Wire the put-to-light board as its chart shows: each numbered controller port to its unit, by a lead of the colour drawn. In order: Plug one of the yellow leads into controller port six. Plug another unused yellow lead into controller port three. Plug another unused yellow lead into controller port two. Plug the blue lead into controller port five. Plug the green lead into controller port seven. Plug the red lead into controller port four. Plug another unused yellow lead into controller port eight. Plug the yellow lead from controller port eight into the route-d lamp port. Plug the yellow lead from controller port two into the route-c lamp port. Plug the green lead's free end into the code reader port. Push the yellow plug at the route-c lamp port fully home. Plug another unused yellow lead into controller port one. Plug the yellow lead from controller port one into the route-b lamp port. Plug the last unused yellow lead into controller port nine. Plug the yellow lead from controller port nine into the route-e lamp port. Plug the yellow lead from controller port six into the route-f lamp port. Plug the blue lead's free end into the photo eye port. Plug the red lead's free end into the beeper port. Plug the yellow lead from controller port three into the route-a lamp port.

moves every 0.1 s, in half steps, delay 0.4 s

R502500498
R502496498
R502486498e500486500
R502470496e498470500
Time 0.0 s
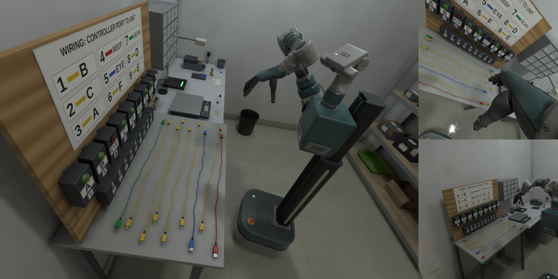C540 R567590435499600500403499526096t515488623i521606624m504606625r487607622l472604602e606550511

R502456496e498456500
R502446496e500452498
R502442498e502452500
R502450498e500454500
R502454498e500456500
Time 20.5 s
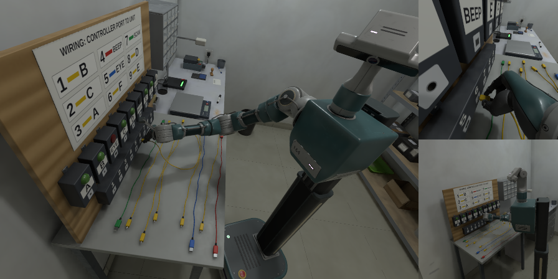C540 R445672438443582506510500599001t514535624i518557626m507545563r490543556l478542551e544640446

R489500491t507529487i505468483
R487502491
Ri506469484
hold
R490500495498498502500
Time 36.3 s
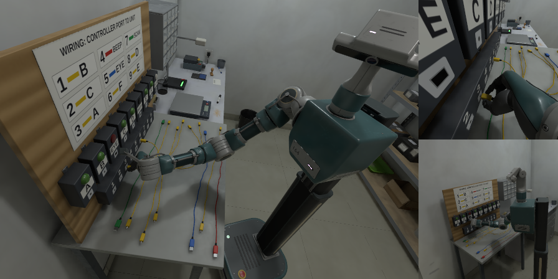C540 R441672392438578507511500599004t514535624i515564626m506545563r490543556l478542551e538645409

R516504499503498518500t501497500m500499504r500499503l500499503
Rm500499508r500498507l501498506
Rm500501505r500499504l500500504
Rm500500503l500500502
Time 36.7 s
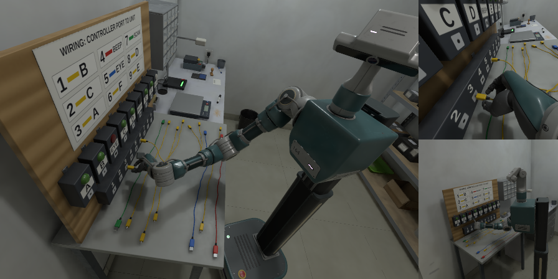C540 R445673393423564506508500600006t513533624i515564626m506545563r490542556l478541551e545651415

R502500500t501501501i500495500m500500505r500499504l500499503
R502500500t501504501i501493500
R502502500l501499503
Rt500505500
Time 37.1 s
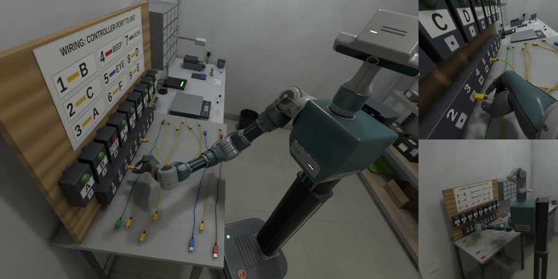C540 R446673393421561506507500600008t514531624i515564626m506544570r490541562l478540557e546651416

R502500500t501507498i501492497m500500499l501500500
Rt500503499i500499499m499500500
R500498500m500500501
R498496498i500499500m500500501
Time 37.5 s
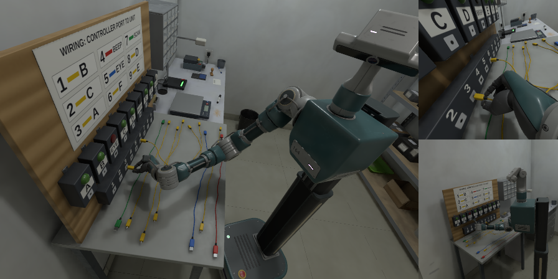C540 R446674393421561506507500600002t515534625i516558626m506543574r490540566l479539559e546651416

R494496496t501507498i501493498m500500499r500501499l500501499
R492496496m500500497r500501498l500501498
R492496494i501492497
R490496497t502505499m500500497r500500498l500500498
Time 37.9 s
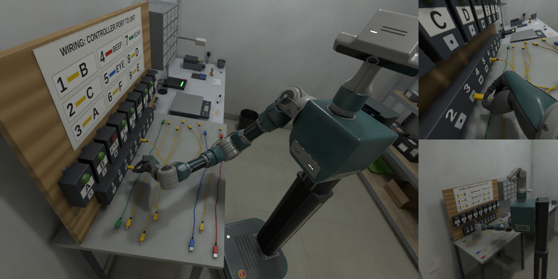C540 R445674393421561506507500600000t514536624i516557625m506544575r490540566l479539559e546651416

Rm500500497
Rr500500498
Rt503507498i501493498
hold
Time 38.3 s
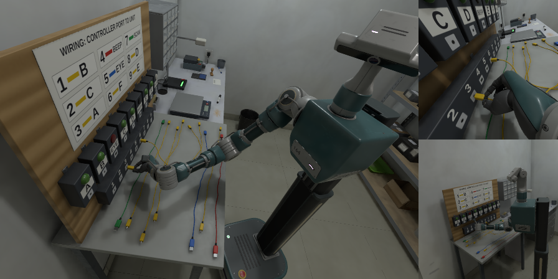C540 R445674392421562506508500600000t514536624i516557625m506544572r490541564l479540557e546651415

hold
R490496499i501492498
R488496499t504508498i502491497l500500499
R486496501t504509497i502489496m500500499
R486496503t506510497i502487495
R484494503t507512496i502487495r499501499
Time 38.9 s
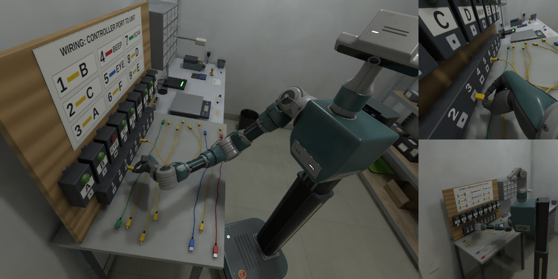C540 R445674392421562506508500600000t513536624i516557625m506544570r491541562l479540556e545651414

R484494503
R484494503t505515496i502486495m500500499l500501499
R484496503t506516495i503485494m500500498r500500499
Rt506517495i503484494
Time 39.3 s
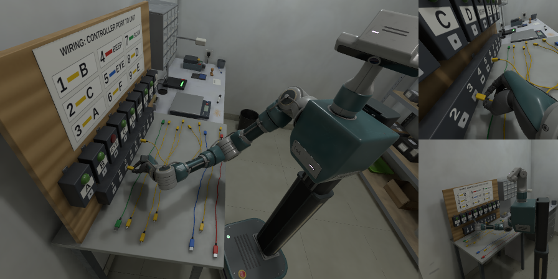C540 R444673392422562506507500600000t511536624i516557625m506544569r491541562l479540556e545650414

Rt507517494i503482493m500500498r500500498l501500499
R486496501t508518494i503481493
Rt508519493i503480492l500500499
Rm500500499r500501499
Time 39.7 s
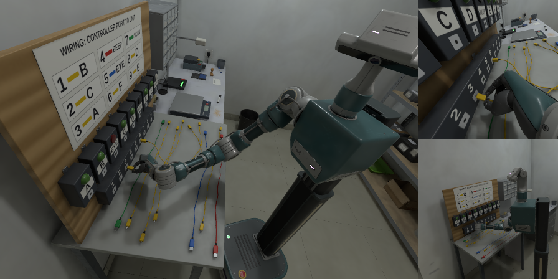C540 R444673392422562506507500600000t509536623i516557625m506544568r490541561l478540555e545650414

R494498500t508514496i503486494m500500501r500500501l500500501
R500500500500500500500t507502499i500498498m500499505r500499504
R500500500t506494501i499506500m500500505r500499504l501498504
R500500500t506493501i499507500m500501504
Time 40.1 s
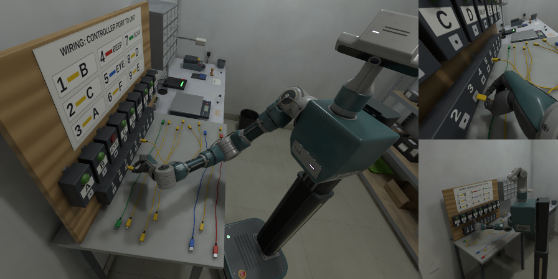C540 R444673392422562506507500600000t508537623i516557625m506544567r490541559l478540554e545650414

R506498500500500502500t507493502i499507501m500500502r500500502l501499503
R516498501500500504500m500500502r500500502
R516498501t501499500i500501500r500500502l500500502
R510500499t499501500m500500501r500500502
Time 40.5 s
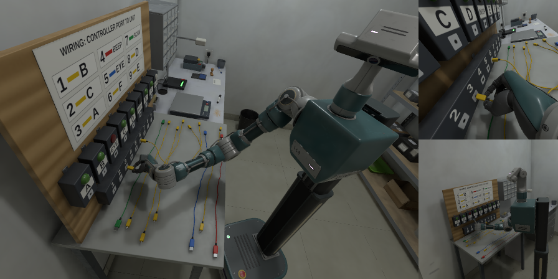C540 R444674392422562506507500600003t511533623i516560625m506544571r490541562l479539556e545650414

Rm500499501l500500501
Rt499501500
Rt500504499i500498500
R502498498t500506500i500496501
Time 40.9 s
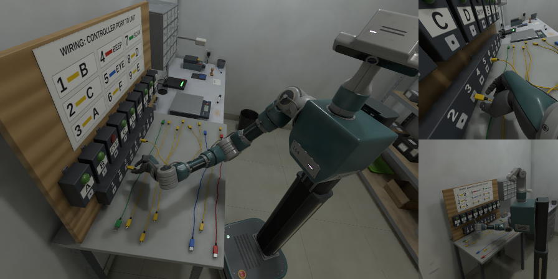C540 R445674393421561506507500600010t516529625i515564625m506544573r490541565l479539559e547651416

R504500496i500496500
Ri500495500
Rt500504499i501494499
Rt501512496i502486496m500500498r500500498l500501498
Rt501516494i503484494m500500497r500500497l501500497
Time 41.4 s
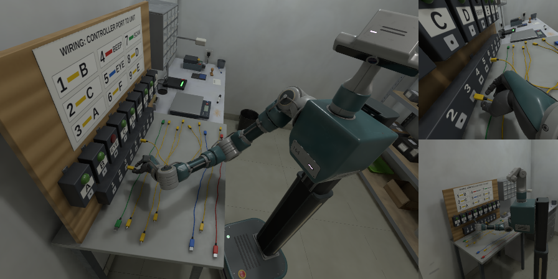C540 R445674393421561506507500600004t515533624i516562626m506543574r490541566l479539559e547651415

Rt501512496i502488496m500500497l501501497
Rt500506498i501494498m500500497r500500497l501501497
R500496500m500500497r500500497
R498494502m500500497l500500498
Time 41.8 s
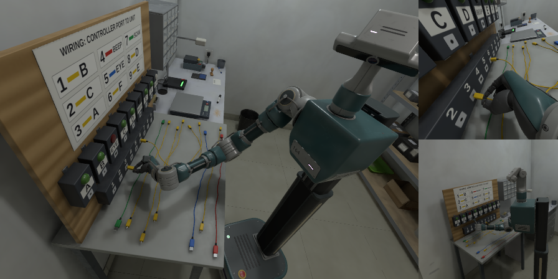C540 R446674392421561506507500600000t516537624i516555625m506543573r490541565l478539558e547652415

R496494500t500505499i501495499m500500497r500500497l500500498
R494494500t500506498i501494498m500500497
R492496498t501507498m500500497r500501498l500501498
R490496499
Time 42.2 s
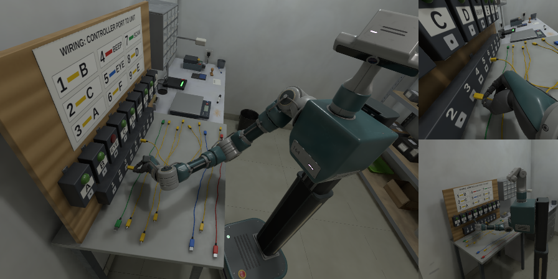C540 R446674393421561506507500600000t515537624i516555625m506544569r490541561l479540555e547651415

Rt501505499m500501498
Rt501506499i501493498r500501499
R490498499t502507498i502491497l500501499
Ri502492497m500500499r499501498
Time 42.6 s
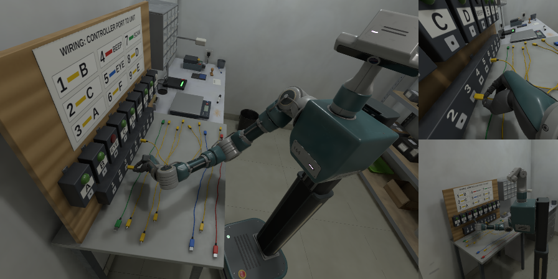C540 R445673393421561506508500600000t514538624i516556625m507544566r490541558l479541553e546651415

Rt502504499i501494498r499501499
Rt502503500i501495499m500500501r500500501l501499501
Rt502506498i501492497m500499502r500499502l501499502
R488496497t503515494i503483493
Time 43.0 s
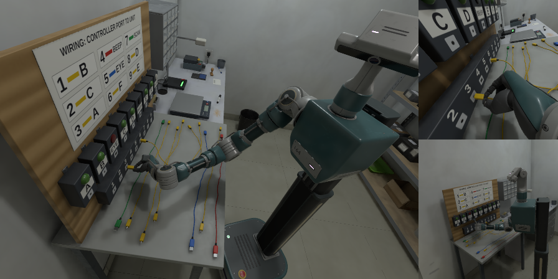C540 R445673393421561506508500600000t514539624i516556625m507545565r490542558l478541552e546651415

R486496495t504524489i505473487m500500501
R482494493t505526488i506471486m500501499r500501499l500501499
R480494493m500501498r500501498
Rm500501498l500501498
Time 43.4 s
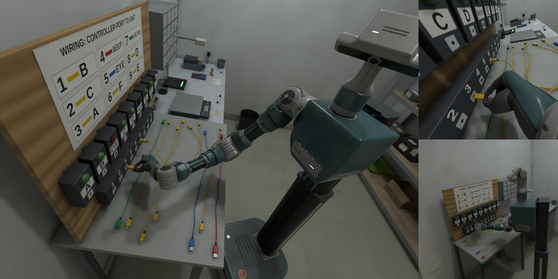C540 R445673393421562506508500600000t514539623i516557625m507544566r490542559l479541553e546651415

R486496495m500500498r500501498
hold
hold
R494496496500498502500t504523490i505475488
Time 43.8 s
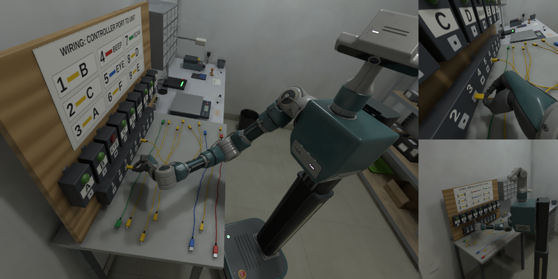C540 R444673392422562507508500600000t514540623i516556625m507545565r490542558l478542552e545650414

R502498498500500500500t502508496i502489495m500499504r500498504l500500502
Rt501492500i500506499m500499509r500496505l501497505
Rt501486501i499512500m500500507r500498505l501498505
R502496498t501485501i499513500m500500504r500500503l500499503
R504494500i499512501m499500502r500500502l500500502
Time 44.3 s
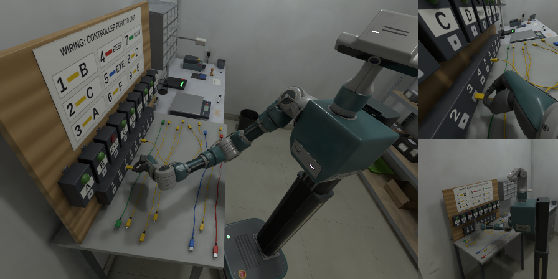C540 R444673392422562507508500600000t514540623i516556625m507545563r490543556l478542551e545651413

R516482499t500496500i500504500m499500502r500500502l500500502e501500514
R528466497i500500501r500500502
R540454490502494498500t500501500i500498500m500500502r500500502l500500502
R543450480502486496500i500498500r500500502
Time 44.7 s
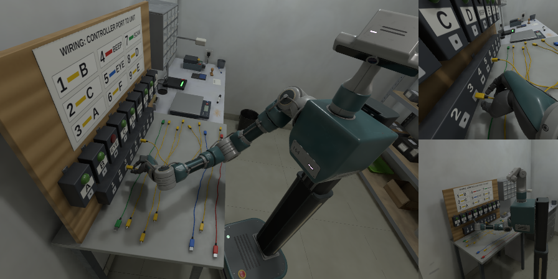C540 R444673392422562507508500600011t515529624i515566625m507544571r490540562l479540556e545651413

R534464466504474494500r500500502
R520482457505466490500
R510496453507462488500l501499501
R505498452507462488500e495494518
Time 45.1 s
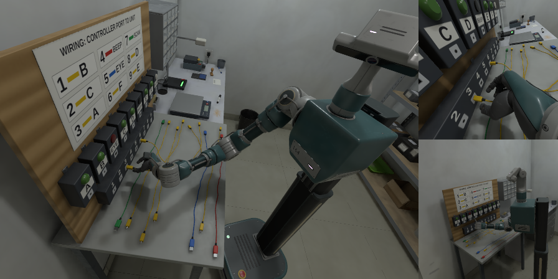C540 R450666391422563505506499600017t515525624i515570625m506544573r490540564l478540558e547652418

R507502452507462488500e493494520
R508502454505462488500e493494518
R506504454503460490500e497494518
R503506452501460490500e495492516
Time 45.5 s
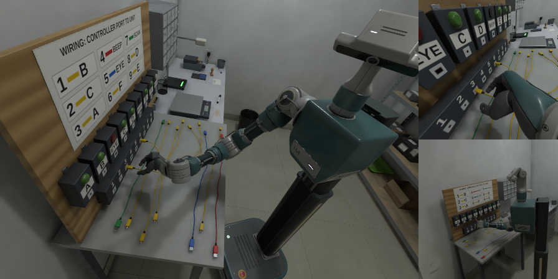C540 R453663383426567492486496599016t515525624i515569625m506544574r490540566l478539559e548652420

R503510450502460492500
R501512450502460494500
R499512450500460496500
R501512448500458498500
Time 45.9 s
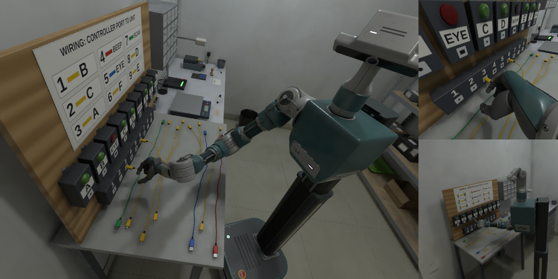C540 R455664372438574474456495590016t515525624i515569625m506544574r490540566l479539560e547651425

R503512448500458500500
R505514448500458500500e489488519
R507514448500460498500e485486515
R507514448500460498500e483484511
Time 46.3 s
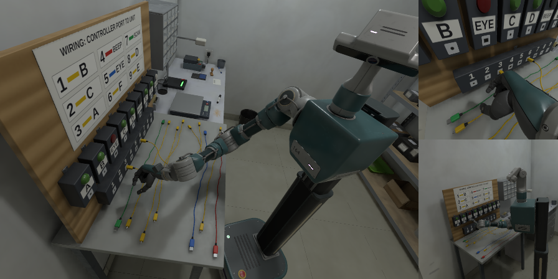C540 R455667361451577459433496574016t515525624i515569625m506544574r490540566l479539560e546649427

R503512452500460498500
R504516458502462498500
R503518472502466496500
R501524484504472496500
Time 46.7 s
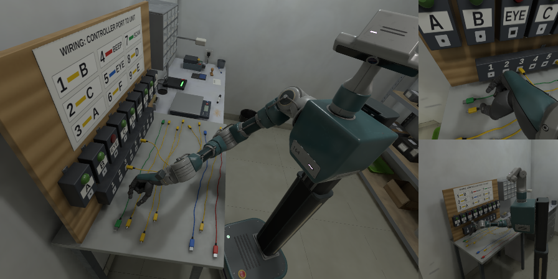C540 R456670351463577448416496554016t515525624i515569625m506544574r490540566l479539560e544648429

R500520496502480498500
R502516498502486498500
R502508500500492500500
R502504500500496500500
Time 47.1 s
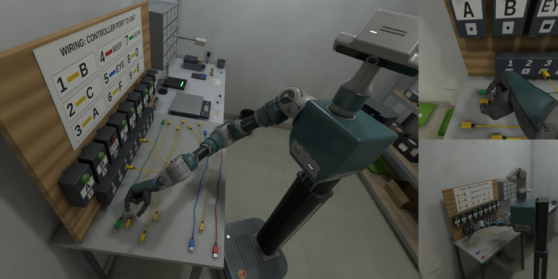C540 R457674342481579441404498528016t515525624i515569625m506544574r490540566l479539560e540644431

R502504498500498500500
hold
R502500498
R502498500500498500500
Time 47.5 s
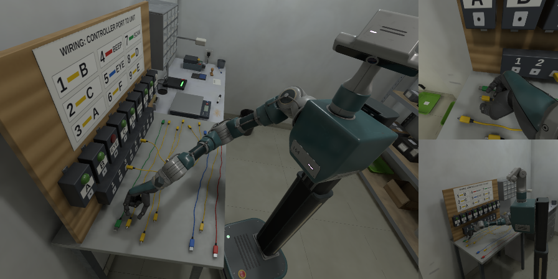C540 R457677342487580441402499519016t515525624i515569625m506544574r490540566l479539560e539643432

hold
hold
hold
R494510504500496500500
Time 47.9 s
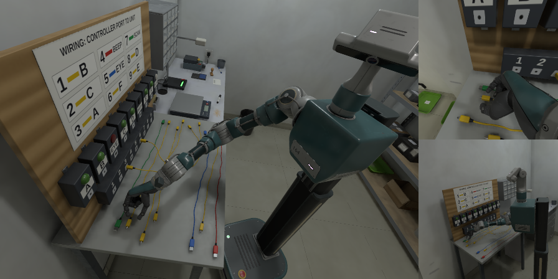C540 R457678342488580441402499518016t515525624i515569625m506544574r490540566l479539560e539642433

R486520509500492500500
R479530515502490500500
R477532515500490500500
R483538511500492500500
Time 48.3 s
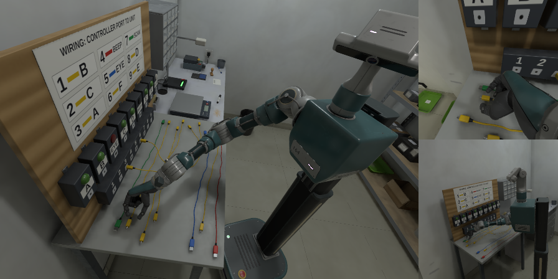C540 R456678342489579440401499517016t515525624i515569625m506544574r490540566l479539560e539642433

R492536502
R499524490
R501512482
R501504482e491496486
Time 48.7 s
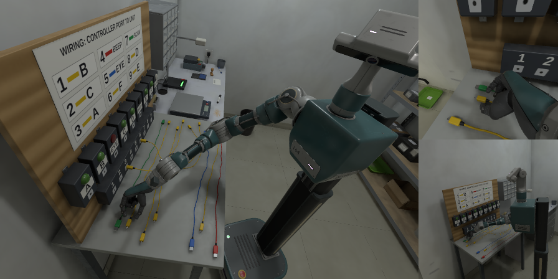C540 R452685345493580440401499510016t515525624i515569625m506544574r490540566l479539560e537640433

R499500488e491494490
R500498492
hold
hold
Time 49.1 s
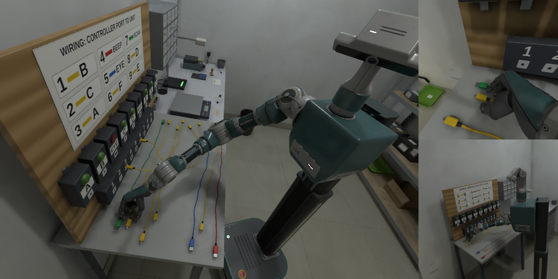C540 R451689343494580440400499509016t515525624i515569625m506544574r490540566l479539560e536641430

R502498498
hold
hold
hold
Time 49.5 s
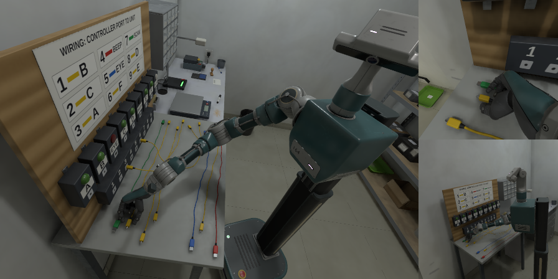C540 R451689342494580440400499510016t515525624i515569625m506544574r490540566l479539560e536641429

Rt500504500i500496500
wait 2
Rt500503500i500496500
Rt500503500i500496500
Ri500496500
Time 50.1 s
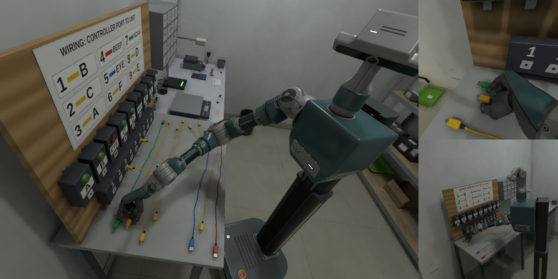C540 R451689342494580440400499510015t515526624i516568625m506544574r490540566l479539560e536641429

Rt499503500i500495500
Rt499503500i500496500
Rt499503500i500495500
Rt500499500i500499500
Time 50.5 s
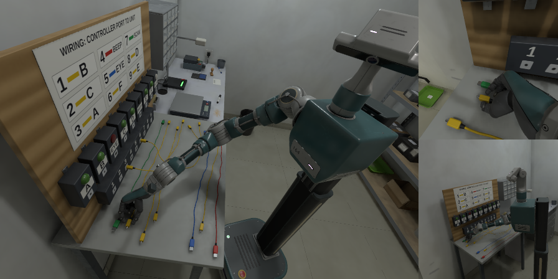C540 R451689342494580440400499510007t516531624i516563625m506544574r490540566l479539560e536641429

Rt501504499i501494498r500500499l500500499
Rt501510497i502490496m500500497r500500497l500500498
Rt501515495i502487495l501500497
Rm500500497r500500497
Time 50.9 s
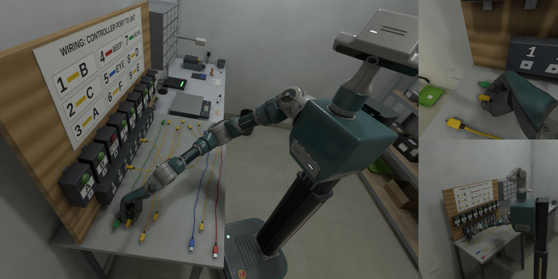C540 R451689342494580440400499510004t515533624i516559626m506544574r490540566l479539560e536641429

Rm500500497r500500497l501501497
Rm500500497r500500497
R504490498m500500497r500500497l500500498
R504476498t502513496m500500497r500500497l500500498
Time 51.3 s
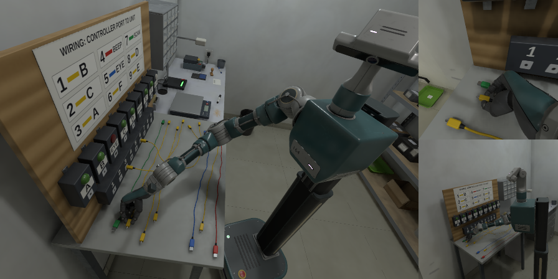C540 R451689342494580440400499510002t515533624i516557625m506544572r490540564l479539558e536641429

R502464502500504500500
R504454508500510500500m500500497r500501497l500501498
R509460516502520500500
R511470523502530500500m500500497l500501498
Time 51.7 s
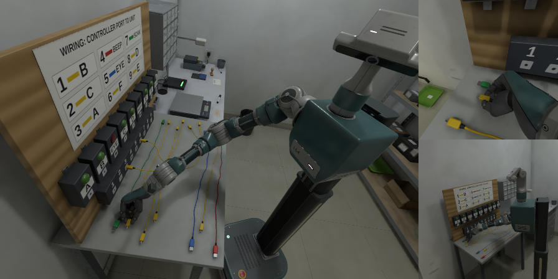C540 R451688341494580440400499510002t515534624i516557625m506544568r490540560l479539555e536640430

R511480527502538502500
R512482529502540504500m500501498r499501499l500501499
R511482527502538504500e520520491
R512482529502538506500e515516489
